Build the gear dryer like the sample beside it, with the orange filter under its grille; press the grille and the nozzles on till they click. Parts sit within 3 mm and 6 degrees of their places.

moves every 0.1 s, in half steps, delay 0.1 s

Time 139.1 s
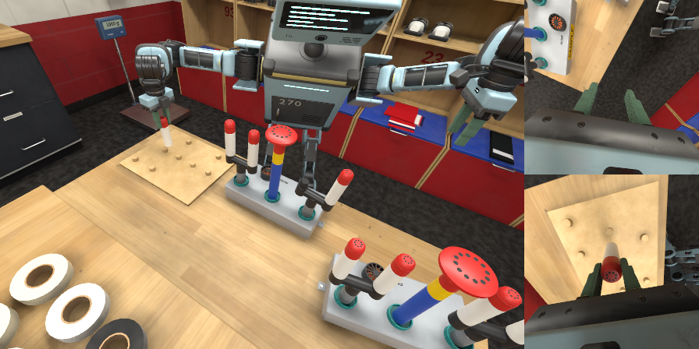C544 R417637451500600500552500585031e408598526 L624584374500600500527500596049e663563431

R575450437
R574452435
R574454432e507470405
R574456432e513466403
R573458431e520466403
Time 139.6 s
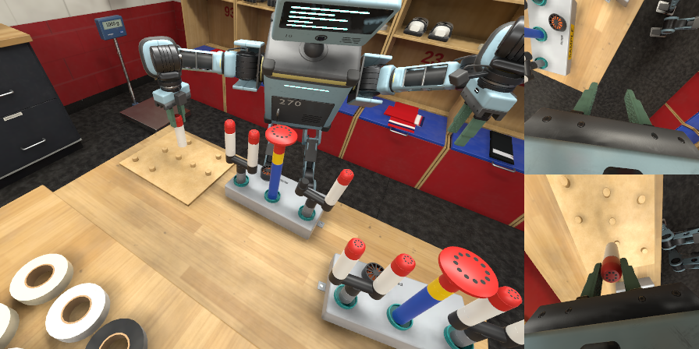C544 R437624434500600500552500585031e407592501 L624584374500600500527500596049e663563431

R572460429e529464401
R571460427
R572462426
R572464426e550458413
R571464425e558448420
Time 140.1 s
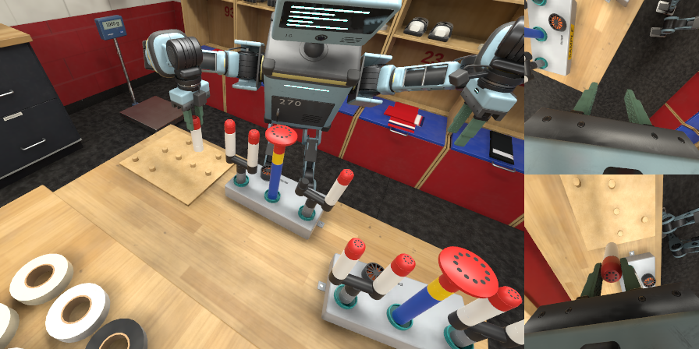C544 R457613414500600500552500585031e415583475 L624584374500600500527500596049e663563431

R570462426
R572464426
R572468426
R574468428
R576470428
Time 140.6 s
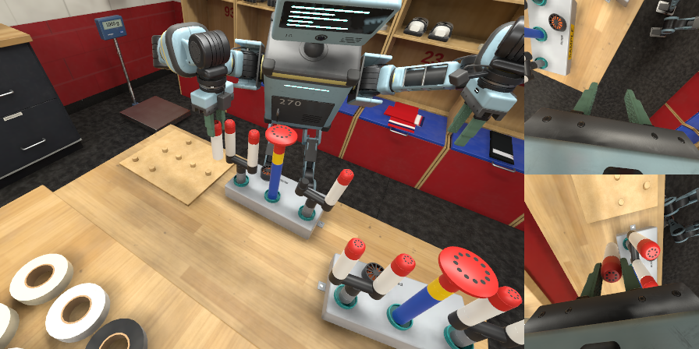C544 R476603394500600500552499585031e433572453 L624584374500600500527500596049e663563431

R577470430
R581474432
R585476437
R590480443
R593486451
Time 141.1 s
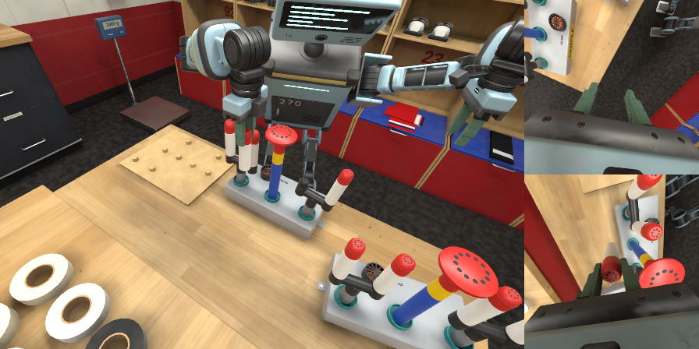C544 R498595376500600500552499585031e460567438 L624584374500600500527500596049e663563431

R601496468
R603504488
R598516517
R587526540
R564528549e483502500
